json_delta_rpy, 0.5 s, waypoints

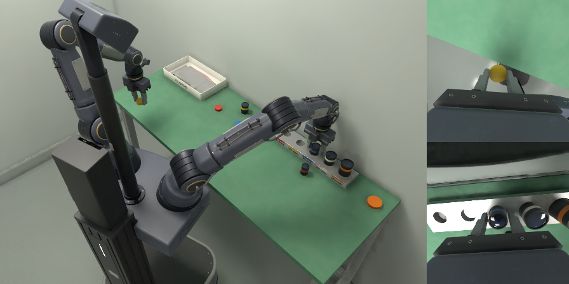R 528 -485 901, 0 0 -100, -30 -95 0, 46. L 349 256 981, 0 1 -100, 0 -100 -1, 38. Base. Camera -549 -680 2002, 59 37 -72, 52 -86 -2

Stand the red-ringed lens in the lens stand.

{"right": {"position": {"x": -11.3, "y": 0.1, "z": 43.8}}, "left": {"position": {"x": 0.1, "y": 0.1, "z": -0.1}, "grip": 0.26}, "base": {"forward": 0.0, "left": -0.2, "turn_left": 0.0}}
